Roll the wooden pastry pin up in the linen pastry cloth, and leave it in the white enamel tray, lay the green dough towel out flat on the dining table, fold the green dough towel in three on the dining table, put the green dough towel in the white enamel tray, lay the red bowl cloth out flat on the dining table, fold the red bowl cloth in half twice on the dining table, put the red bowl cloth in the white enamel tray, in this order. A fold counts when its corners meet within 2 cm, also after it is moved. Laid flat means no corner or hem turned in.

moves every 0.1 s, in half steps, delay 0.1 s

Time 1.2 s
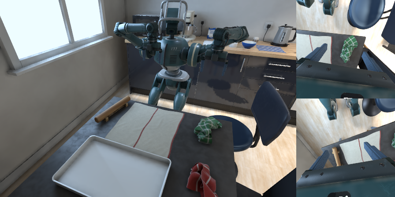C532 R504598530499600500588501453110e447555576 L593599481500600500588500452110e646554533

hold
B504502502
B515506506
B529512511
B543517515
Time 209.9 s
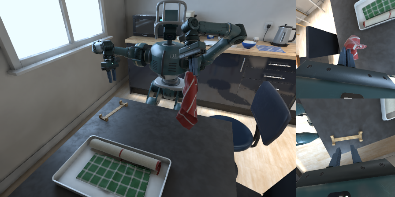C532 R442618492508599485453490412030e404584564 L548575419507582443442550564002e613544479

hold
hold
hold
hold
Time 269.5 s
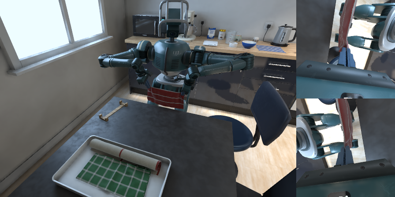C532 R499647523536591521465534413003e417606552 L558649500488591540535466587002e638581482

R487568468503498504500 L488566467498500495500e464510474
R476550447502498508500 L480548444497502494500e452500470
R468530424502496510500 L469528422496504491500e439498465
R463518408503496511500 L463516408494504490500e430498465
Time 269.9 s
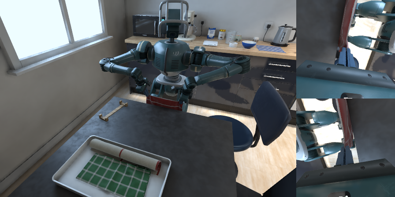C532 R496660516533591523465535413003e418613550 L555661492492591540535465587002e631584477

R459510399503496511500 L460510400495504488500e425498467
R458510401503496511500 L460508400497504489500
R458510401503496511500 L460508400497504489500
R460512401506496510500 L460510401498504490500
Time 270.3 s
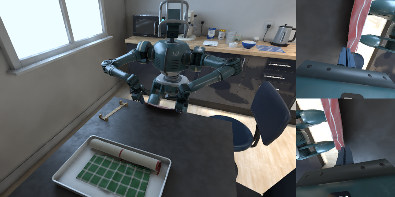C532 R488662495526593527465535413003e425612539 L546664471500593537535465587002e616585470

R461518407509498505500 L463518408505502491500
R465526416513498500500 L466526414511502492500
R472532433516498495500 L475534432515500492500
R483536455517500493500 L483536455515500492500
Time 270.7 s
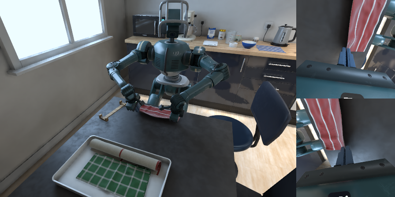C532 R480667476524590535466542416003e436612527 L539668452507590542534458584002e598591465

R492530477512500495500 L490528476512500495500
R498520492508500498500 L496518491508500498500
R498508499 L499508497
hold
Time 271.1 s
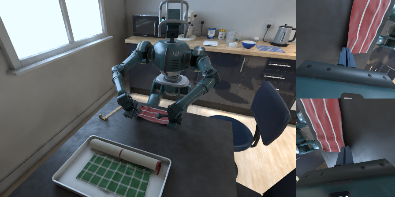C532 R479672472527586543468550420003e447615520 L537673448510586550533450580002e587599465

hold
hold
R498498495500500500509 L500498496500500500510
R497496489500500500521 L498496490501500498522
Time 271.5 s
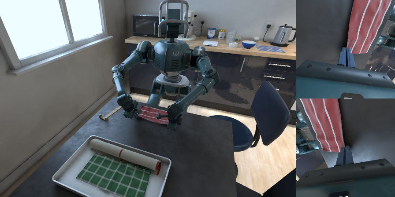C532 R479672472527586543468550420003e447615520 L537673448510586549533450580003e586599465

R496496486 L496496486
R494496486 L494496486
R492496485 L492496485
R493496483 L492498485
